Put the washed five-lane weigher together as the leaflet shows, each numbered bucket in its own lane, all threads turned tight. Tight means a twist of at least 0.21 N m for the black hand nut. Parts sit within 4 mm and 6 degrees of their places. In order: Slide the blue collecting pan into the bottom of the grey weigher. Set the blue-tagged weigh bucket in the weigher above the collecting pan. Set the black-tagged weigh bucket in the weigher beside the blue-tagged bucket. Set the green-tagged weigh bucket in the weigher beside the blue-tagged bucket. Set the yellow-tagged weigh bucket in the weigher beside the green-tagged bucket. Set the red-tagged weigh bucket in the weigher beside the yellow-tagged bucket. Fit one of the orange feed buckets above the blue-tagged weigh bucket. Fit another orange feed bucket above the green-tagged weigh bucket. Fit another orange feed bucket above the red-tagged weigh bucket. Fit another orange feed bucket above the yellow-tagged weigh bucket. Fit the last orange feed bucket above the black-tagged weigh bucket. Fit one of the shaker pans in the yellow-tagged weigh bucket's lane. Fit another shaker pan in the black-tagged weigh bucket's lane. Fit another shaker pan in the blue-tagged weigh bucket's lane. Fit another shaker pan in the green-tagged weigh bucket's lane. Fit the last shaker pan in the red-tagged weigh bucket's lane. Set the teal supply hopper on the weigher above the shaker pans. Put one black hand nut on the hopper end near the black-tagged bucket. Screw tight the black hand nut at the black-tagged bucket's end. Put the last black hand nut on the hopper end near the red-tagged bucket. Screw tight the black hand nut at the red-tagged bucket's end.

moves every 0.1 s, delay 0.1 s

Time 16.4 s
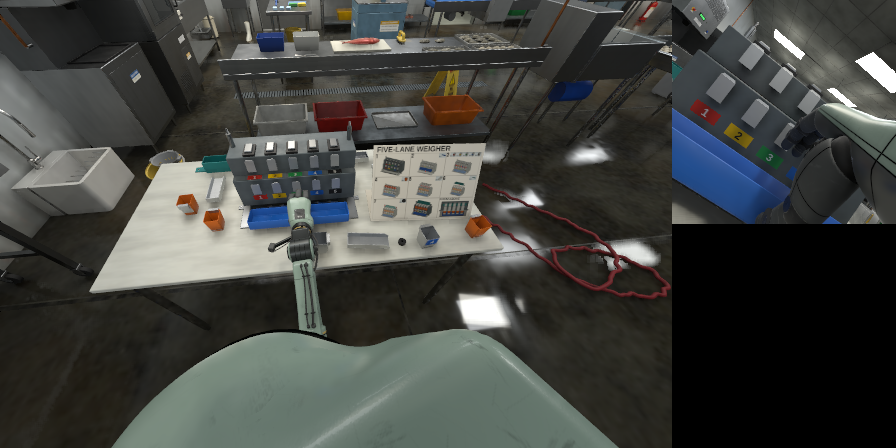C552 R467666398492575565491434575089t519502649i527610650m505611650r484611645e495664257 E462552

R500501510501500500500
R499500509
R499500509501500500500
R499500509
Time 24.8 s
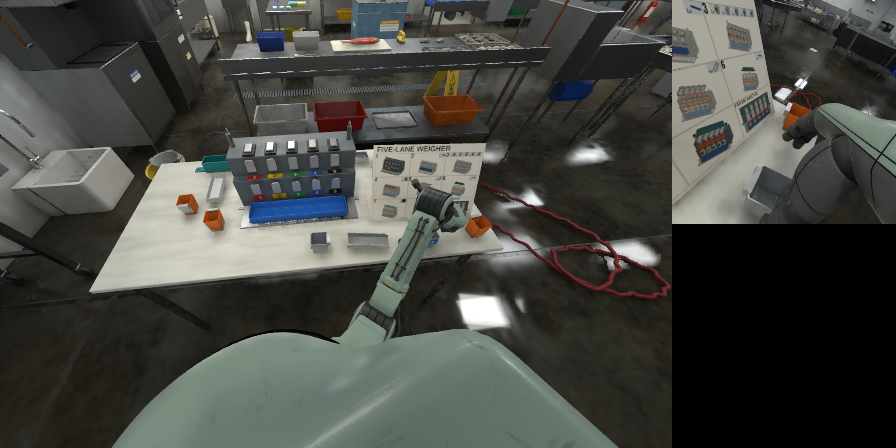C552 R591656373494597525597500523115t520487647i531625649m508626650r487549580e527650288 E462552

R500505500500501500500i500494501m500496500
R500504500t500506501i500494500m500495500
R500504500t500504500i500495500
R500504500t500505500i500496500m500495500
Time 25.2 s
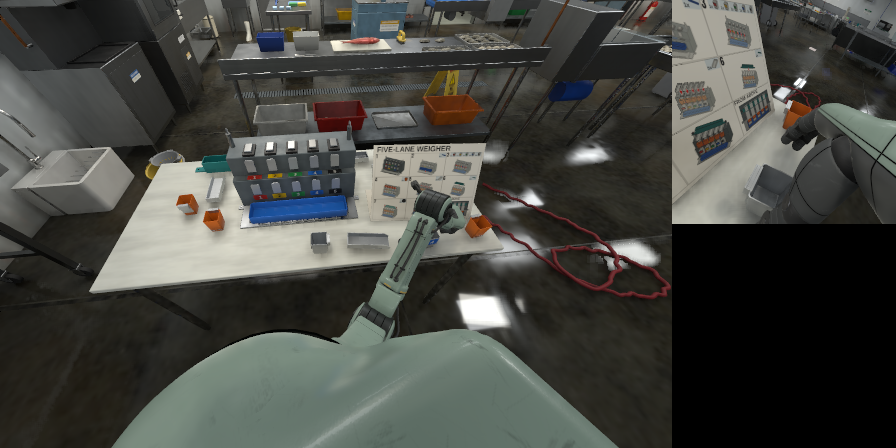C552 R591658373494597525598500522107t519494649i531618650m508621650r487549580e526650287 E462552

R500505500i500496500m500495500
R500506500t500504500i500496500m500495500
R500507500t500505500i500496500m500495500
R501509500t500505500i500495500m500494500
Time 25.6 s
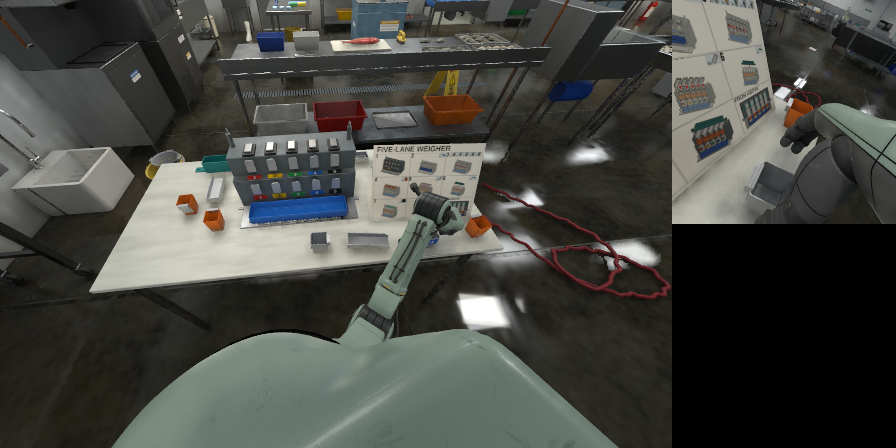C552 R591660373494597525598500522095t519499649i531613650m508615650r487549580e526651286 E462552

R501512500t500505500i500495500
R500514499t500505500i500495500m500495500
R499514499m500495500
R500511500t500504500m500498500r500500499
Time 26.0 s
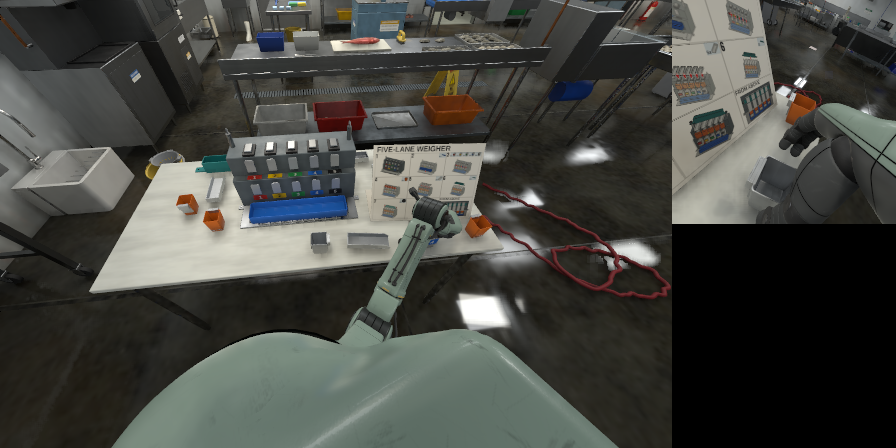C552 R591665373494597525598500522083t519505649i531607650m508609650r487549580e525652284 E462552

R500506500t500501500i500499500m500499500
Rm500499500
hold
R500500500t500501500i500499500m500498500r500500501
